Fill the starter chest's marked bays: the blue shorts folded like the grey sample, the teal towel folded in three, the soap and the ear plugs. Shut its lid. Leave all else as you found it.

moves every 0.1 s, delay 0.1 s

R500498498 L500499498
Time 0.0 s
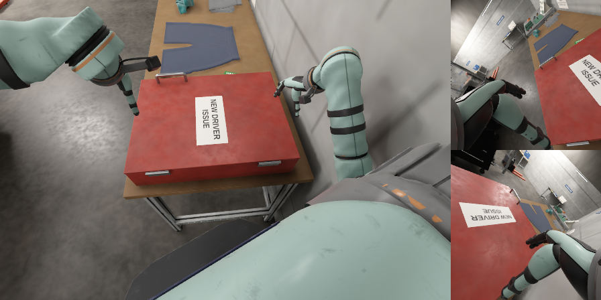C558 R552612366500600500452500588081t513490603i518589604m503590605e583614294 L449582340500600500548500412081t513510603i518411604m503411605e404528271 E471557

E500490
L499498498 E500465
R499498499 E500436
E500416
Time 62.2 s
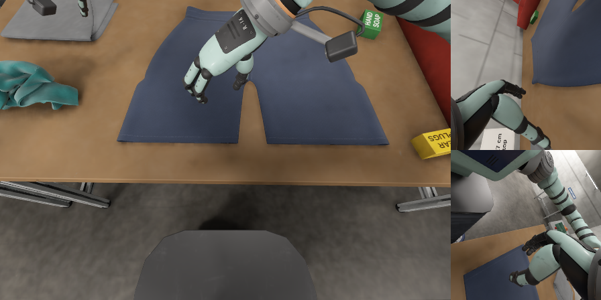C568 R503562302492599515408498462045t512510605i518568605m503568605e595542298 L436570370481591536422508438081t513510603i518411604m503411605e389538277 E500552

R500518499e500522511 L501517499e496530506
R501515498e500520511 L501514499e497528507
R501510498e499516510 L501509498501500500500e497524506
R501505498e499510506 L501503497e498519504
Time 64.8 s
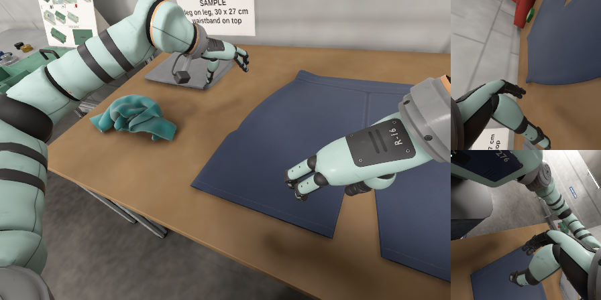C550 R527560281499598517400499503045t512510605i518568605m503568605e614540244 L495568371498591542403509476081t513510603i518411604m503411605e415542310 E526532

B507485456
B509480445
B511477436
B511476431
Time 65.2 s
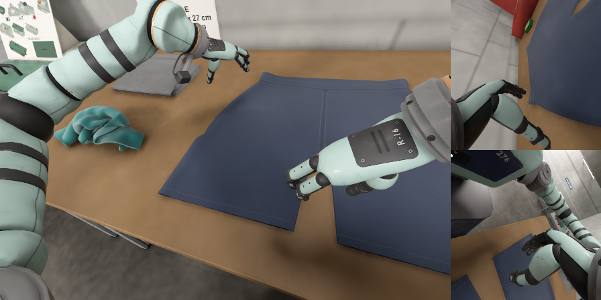C550 R527561281499598517400498503045t512510605i518568605m503568605e616540242 L495568371498591542403509476081t513510603i518411604m503411605e418542312 E526532

B511476430
B511477432
B511479438
B509481447
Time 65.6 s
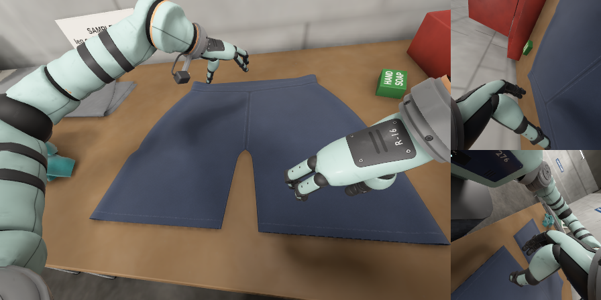C550 R527561281499598518400498503045t512510605i518568605m503568605e615540243 L495568371498591542403509476081t513510603i518411604m503411605e416542311 E526532

B507485458
B505490471
B502496487
hold
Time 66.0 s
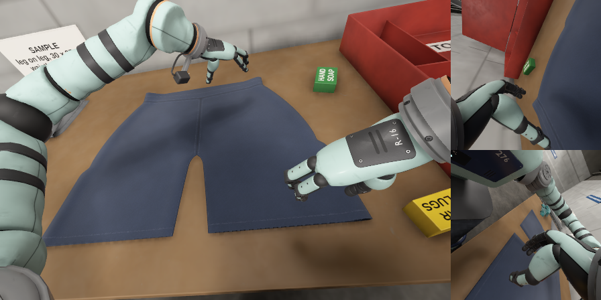C550 R527561281499598518400498503045t512510605i518568605m503568605e611540245 L494568371497591542403508476081t513510603i518411604m503411605e411542310 E526532

hold
hold
hold
hold
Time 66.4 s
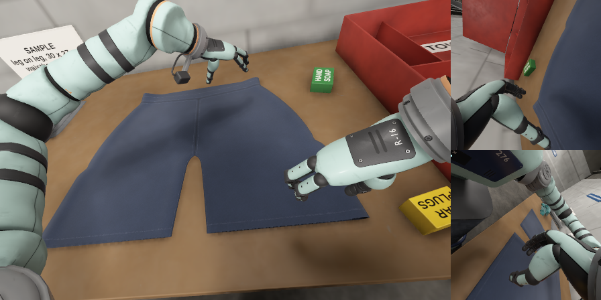C550 R527561281499598517400498503045t512510605i518568605m503568605e613540245 L495568371498591542403509476081t513510603i518411604m503411605e412542310 E526532

hold
hold
R502500500t501499500i500501500m500501500 L502498502499500500500t500499500i500501500m500502500
R506502502499499500500 L506499505t500493501i500507501m500507500
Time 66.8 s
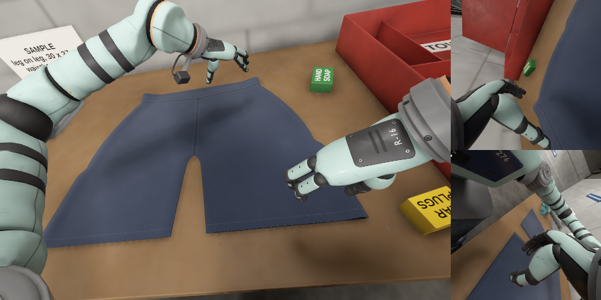C550 R527561281499598518400498503045t512510605i518568605m503568605e613541245 L495568371498591542403509476081t513510603i518411604m503411605e413542310 E526532

R510503504498499500500 L510500508498500500500t500489501i500512501m500512500
R512504504498499500500 L512500511497500500500t500485501i500514501m500512500
R512506505498499500500 L512500512497501500500t500487500i500512500m500512500
R512506505498499499500 L512501513497501500500t500496500i500502500m500501500
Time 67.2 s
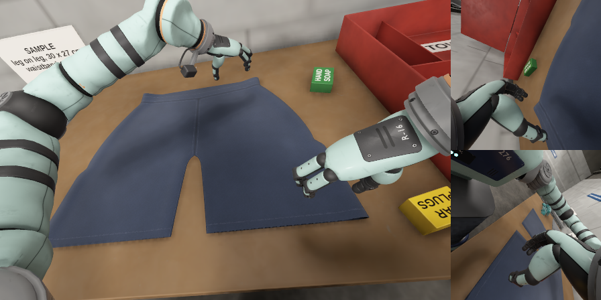C550 R531563284499599515400498502046t513510605i518568605m503569605e614543244 L499569376498593538403508476061t513497605i518425606m503423605e420543313 E526532

R512507505498499499500 L512501512496500500500t501483498i500511499m500507499
R512507505497499500500 L512502511496500500500t500497500i500503500m500504500
R511507504498499500500 L511503511497500500500t500488499i500507500m500505500
R510508504498498500500 L510504511497500500500t499504500i500498500
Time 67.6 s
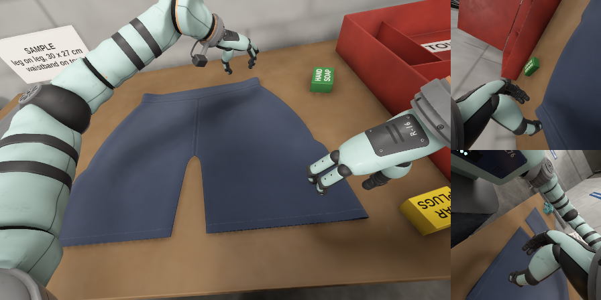C550 R537567286499599511400499500046t513510605i518568605m503569605e615546242 L504571381498595531403506477043t513487604i518433605m504430605e430544317 E526532

R509508504498498499500 L509504509497500500500
R509508503498499499500 L508504508497500500500
R508509503497499500500 L507505508497500500500
R507509503497499500500 L507506507496500500500
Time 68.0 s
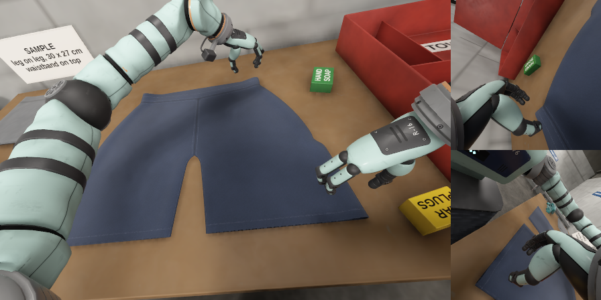C550 R541571288499600507400499498046t513510605i518568605m503569605e616548242 L508573386498597526403505477046t512489604i518431605m504431605e438545318 E526532

R505509502498499499500 L506506506496500500500
R504509501498499499500 L505506505497500500500
R503509501498499500500 L504506503497501500500
R503509501498499500500 L504506502497501500500
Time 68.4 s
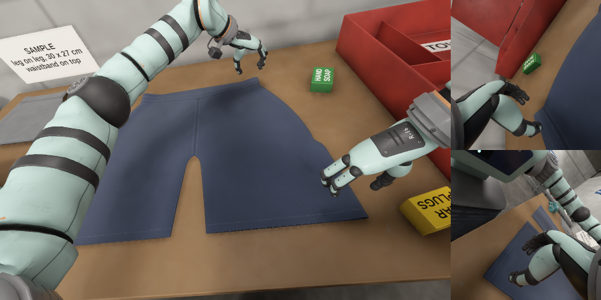C550 R543576289500600503400500496046t513510605i518568605m503569605e615551242 L511577389499598520403503477046t512490604i518431605m504431605e446545319 E526532

R502510500498499499500 L502507502497500500500
R501510499498499500500 L501507500496500500500
R500510499499499500500 L501508498
R500511499 L500509498
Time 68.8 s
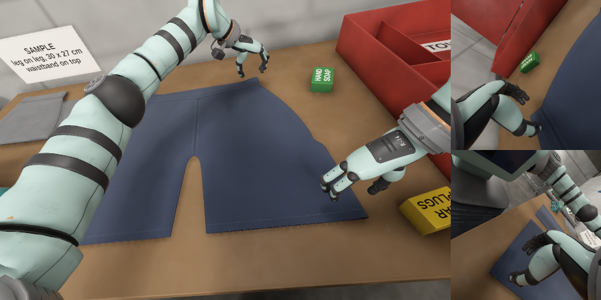C550 R544581290500600500400500494046t513510605i518568605m503569605e615553242 L512581390499599514403502477046t512490604i518431605m504431605e451546319 E526532

R499511499 L499510498
R499511499 L499511498
R500511499 L500511497
R500509499 L500509497
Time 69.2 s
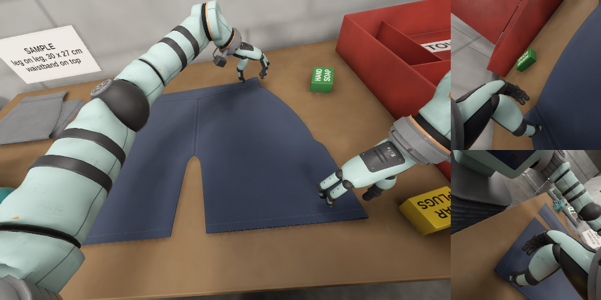C550 R544586290500600500400500494046t513510605i518568605m503569605e615557241 L512586390499599514403502477046t512490604i518431605m504431605e451549319 E526532

R500506499 L499506498
R500504499 L499504498
hold
hold
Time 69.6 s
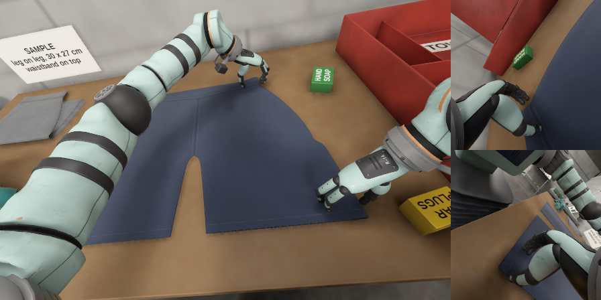C550 R544590290500600500400500494046t513510605i518568605m503569605e615559241 L512590390499599514403502477046t512490604i518431605m504431605e451550319 E526532

hold
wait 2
L499498497
hold
hold
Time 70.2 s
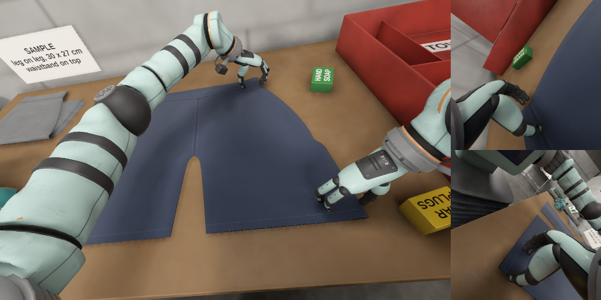C550 R544590290500600500400500494046t513510605i518568605m503569605e615559241 L512589390499599514403502477046t512490604i518431605m504431605e451550319 E526532

L500499497
hold
R500499499
R500501499 L499499497
R500502499 L499501497
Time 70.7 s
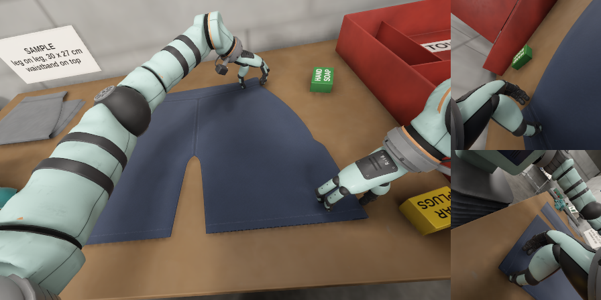C550 R544590290500600500400500494046t513510605i518568605m503569605e615559241 L512590390499599514403502477046t512490604i518431605m504431605e450550319 E526532

R500502499 L500502498
R500503499 L500503498
R500503499 L500502498
R500503499 L499502498
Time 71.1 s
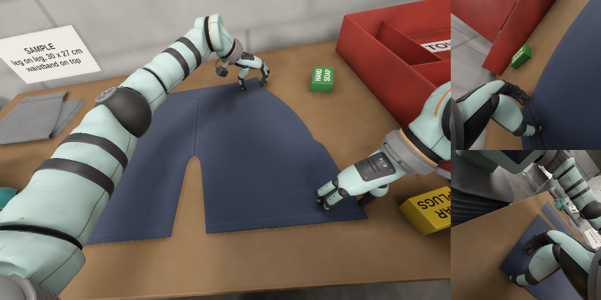C550 R544591290500600500400500494046t513510605i518568605m503569605e615560241 L512591390499599514403502477047t512490604i518431605m504431605e451551319 E526532

L499503498t501500501
Ri500501500
hold
hold
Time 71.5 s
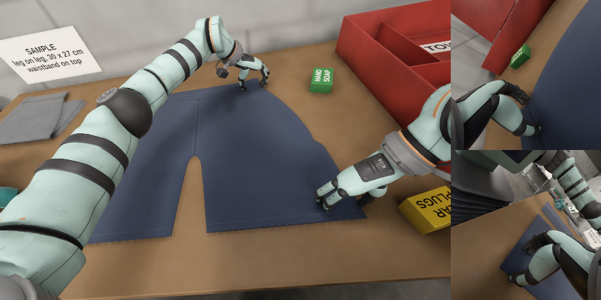C550 R544592291499600500400499494046t513510605i518568605m503569605e615561241 L512592391498599514403502477046t511490604i518431605m504431605e451552320 E526532

R499502499t500505500i500495500m500495500 L498502499t502496500i500505500m500505500
R498501499 L497501499
R497501499i500495500 L497501499t501496500i500505500m500505500
R497501499t500505500i500495500m501496500 L497501498t501496500i500505500m500505500
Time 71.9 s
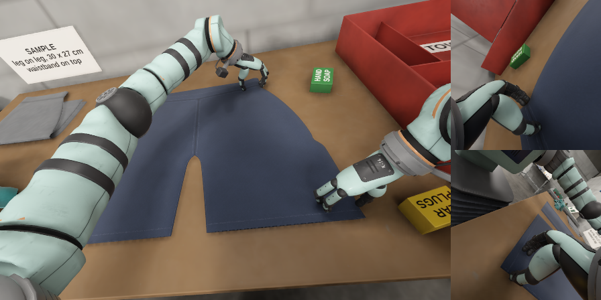C550 R543592290499600500400499494040t513513605i517565605m503566605e615560242 L511591390498599514403502477040t512487604i518435605m504435605e451551319 E526532

R498501499m501496501 L497501498500500499500t501496500i500505500m500505500
R498501499t500504500i500496501m500496501 L497501498t501496500i500505500m500505500
R498501499t500505499i500496500m500496500 L497501498t501496500i500505500m500505500
R498501499t500505500i500495500m500495500 L497501498t501496500i500505500m500505500
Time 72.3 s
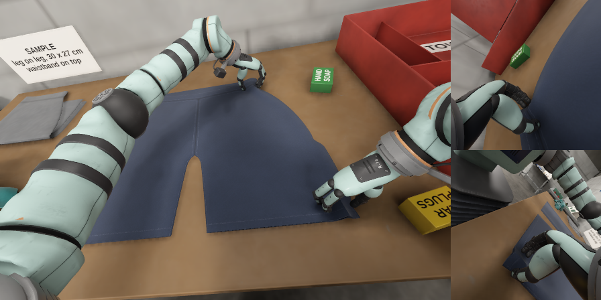C550 R542591290499600500400499494032t513517605i517561606m503561605e614560242 L510591390499599514403502477030t512483604i518440605m504440605e449552319 E526532

R498501499i500494500m500495500 L497501498t501496500i500505500m500505500
R497501499t500504500m500495500 L497501498t501496500i500506500m500505500
Rt500504500i500495500m500495500 L497501498i500506500m500505500
R498501499t500505500i500494500m500495500 L497501498t501496501i500506500m500505500
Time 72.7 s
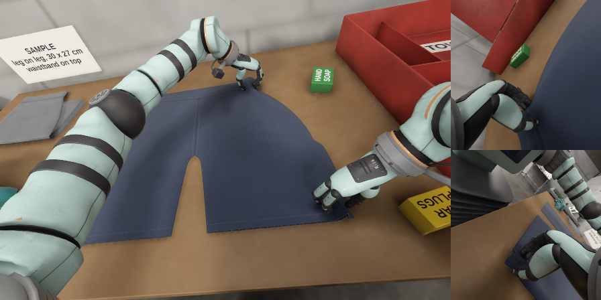C550 R541591290500600500400500494021t513522605i517555606m503556605e614560243 L509591390499599514403502477020t512479604i518446606m504446605e447552319 E526532

R498501499i500494500m500495500 L497501498i500506500m500505500
R498502499t500505500i500494500m500495500 L497501498t501496501i500507500m500505500
R498502499t500505500i500494500m500495500 L497502498t501495500i500507500m500506500
R498502499t500505500i500493500m500495500 L497502498t501494500i500508499m500506500
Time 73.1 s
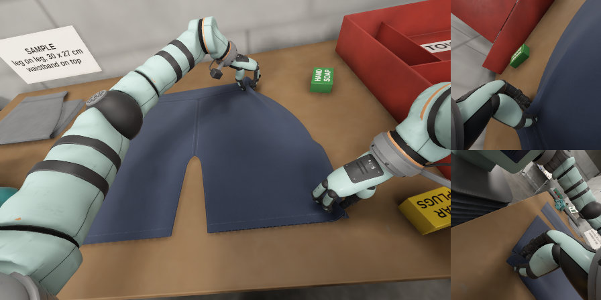C550 R540591290500600500400500494012t513526605i517550606m503551605e613560243 L508591390499599514403502477010t512474605i518452606m504451606e446552319 E526532

R498502499t500506500i500493500m500494500 L497502498t501494500i500508498m500506500
R498502499t500508499i500493499m500494500 L497502498t501493500i500508498m500507499
Rt500509499i500498499m500494500 Lt501498499i499503499m500507499
Rt500504499m500494500 Lt502488497i498509497m500505497
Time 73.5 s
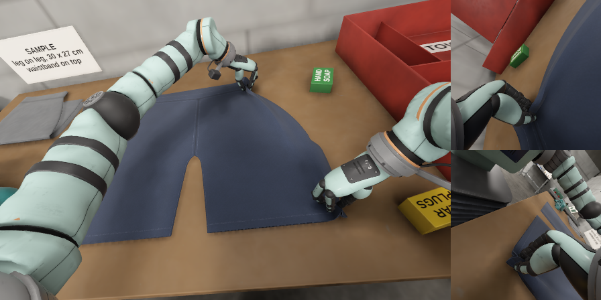C550 R539591290500600500400500494005t513528606i517545606m503545606e613560244 L507591389499599514403503477003t511472606i519457606m503456607e444552319 E526532

Lt504473488i497519491m501510494
Rt502520493i499486495m501494497 Lt507460478i496527484m501514491
Rt504535483i498477489m501490493 Lt508458474i496529482m501516490
Rt506543473i497471483m502486490
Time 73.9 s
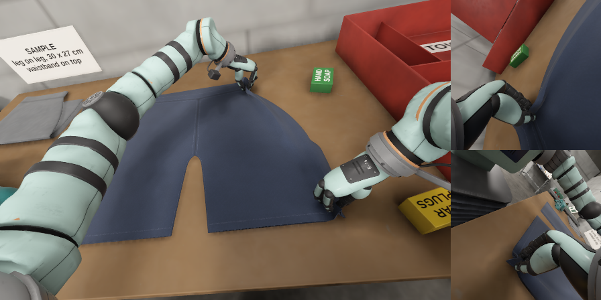C550 R539591290500600500400500494002t512529606i517544606m503543606e613560244 L507591389499599514403503477001t511471605i518458605m504457606e444552319 E526532

Rt507543473i497472483
Rm503487492
hold
hold
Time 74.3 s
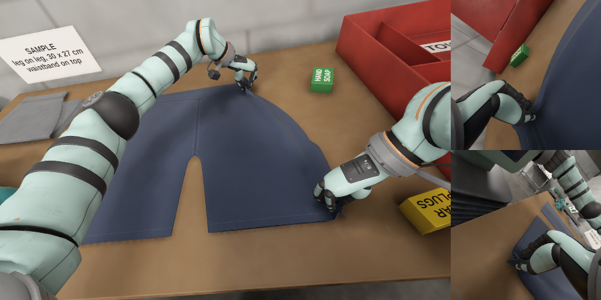C550 R539591290500600500400500494000t513530605i518543606m503543606e613560244 L507591389499599514403502477000t512471605i518459605m503457606e444552319 E526532

hold
R500502498
hold
hold
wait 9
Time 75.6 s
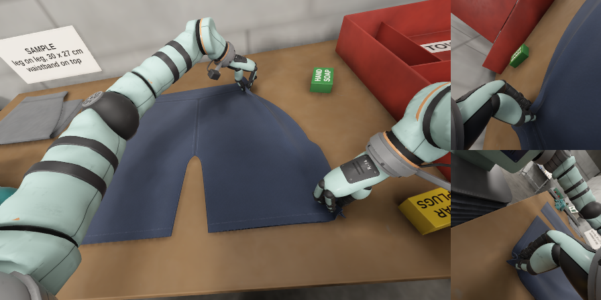C550 R539591290500600500400500494000t513530605i518543606m504543606e613560244 L507591389499599514403503477000t512472605i518460605m503458605e444552319 E526532

hold
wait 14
R500501499 L499501500
R499495499 L499498500
R498487499 L499494499
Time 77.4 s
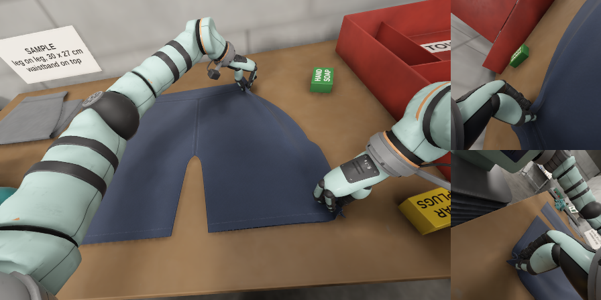C550 R539591290500600500400500494000t513530605i518543606m504543606e613560244 L507591389499599514403502477000t512472605i518460605m503459605e444552319 E526532

R497478498 L498490498
R496473498 L497487498
R493470498 L497486498
R492469499 L497486497
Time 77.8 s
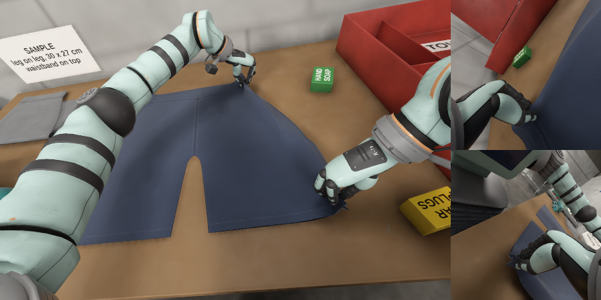C550 R537580289500600500400500494000t513530605i518542606m504543606e612552246 L506586389499599514403502477000t512472605i518460605m503459605e443549319 E526532

R490469500 L496487498
R489470500 L496487498
R487471499 L496486498
R486471498 L495486498
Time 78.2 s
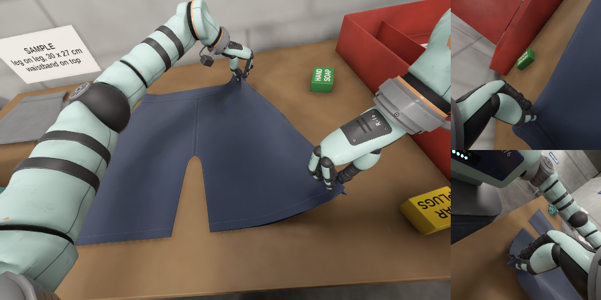C550 R532567290500600500400500494000t513530605i518542606m504543606e608544250 L504581389499599514403502477000t512472605i518460605m503459605e442547319 E526532

R485472498 L494487498
R483473499 L495487497
R482474498 L495487497
R483474498 L494487498
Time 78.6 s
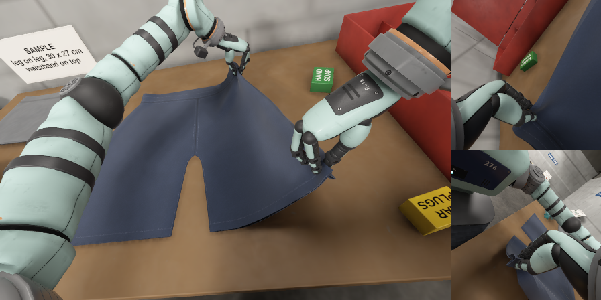C550 R524555289500600500400500494000t513530605i518542606m504543606e603535254 L502576389499599514403502477000t512472605i518460605m503459605e440544318 E526532

R481475498 L494487498
R480476499 L494487498
R479477498 L494488498
R478478498 L494488497
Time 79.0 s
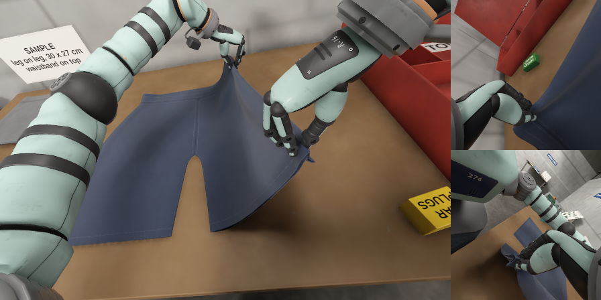C550 R515545289501600499400501494000t513530605i518542606m504543606e595527258 L499571389499599514403502477000t512472605i518460605m503459605e439541318 E526532

R477480498 L493488497
R476481498 L492488498
R478484498 L493490498
R482487498 L495491498
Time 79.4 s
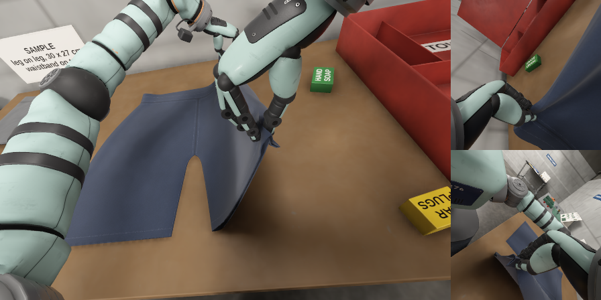C550 R505537289501600499400501494000t513530605i518542606m504543606e586521261 L496567388499599514403503477000t512472605i518460605m503459605e437539318 E526532

R487491498 L497493497
R491493498 L497495497
R495496498
hold
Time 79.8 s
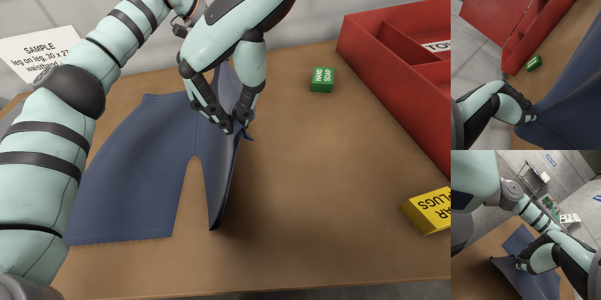C550 R500534289500600500400500494000t513530605i518542606m504543606e582518262 L495565388499599514403502477000t512472605i518460605m503459605e436538317 E526532

L501498498
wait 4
R501498498
L501499498
hold
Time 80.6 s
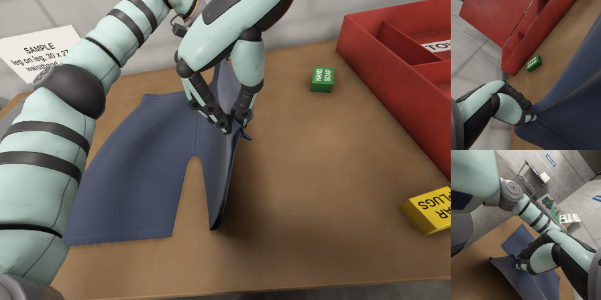C550 R500534289500600500400500494000t513530605i518542606m504543606e583519262 L495565388499599514403502477000t512472605i518460605m503459605e436538317 E526532

hold
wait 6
B497506500
B491517500
B485529500
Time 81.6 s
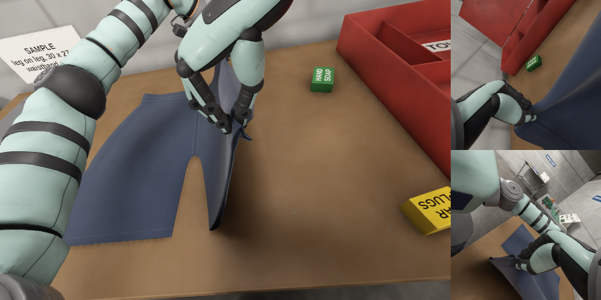C550 R500534289500600500400500494000t513530605i518542606m504543606e581518262 L494565388499599514403502477000t512472605i518460605m503459605e435538317 E526532

B480540500
B476547500
B473551501
B473553501
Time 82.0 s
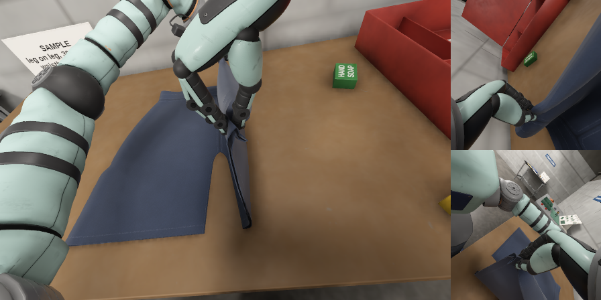C550 R500534289500600500400500494000t513530605i518542606m504543606e579518261 L495565388499599514403502477000t512472605i518460605m503459605e433538317 E526532

L501498498 B474552500
B476547500
B479540501
B484531501
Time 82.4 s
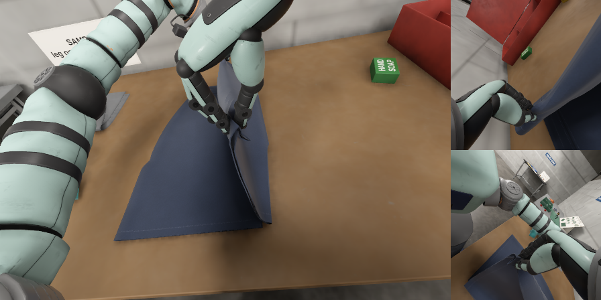C550 R501534289501600500400501494000t513530605i518542606m504543606e582519261 L495565388500599514403503477000t512472605i518460605m503459605e435538317 E526532

B490519500
hold
hold
hold
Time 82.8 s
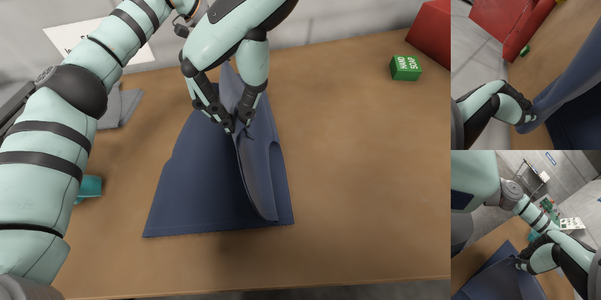C550 R501534289500600500400500494000t513530605i518542606m504543606e584519262 L496565388499599514403503477000t512472605i518460605m503459605e438538318 E526532

hold
hold
hold
hold
